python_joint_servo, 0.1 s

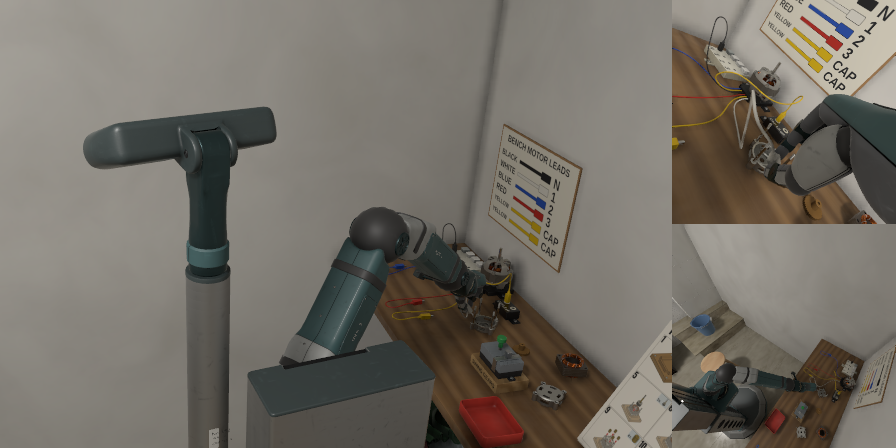R joints 62 32 96 -2 8, 402 -594 93, 22 -23 -95, 35 -89 30, 1, tips 16 35 124, 16 58 124, 7 45 63. Torso joints 510. Base. Camera -789 380 943, 82 -41 -40, -42 -90 7
arm.servo_j([1.078, 0.552, 1.676, -0.038, 0.136])
arm.gripper.move(0.001)
arm.move_thumb(0.016, 0.035, 0.124)
arm.move_index(0.016, 0.058, 0.124)
arm.move_middle(0.007, 0.045, 0.063)
torso.move(0.510)
base.move(0.000, 0.000, 0.000)

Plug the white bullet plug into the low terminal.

arm.servo_j([1.094, 0.545, 1.666, -0.010, 0.418])
arm.gripper.move(0.000)
arm.move_thumb(0.017, 0.042, 0.122)
arm.move_index(0.017, 0.053, 0.123)
arm.move_middle(0.007, 0.044, 0.064)
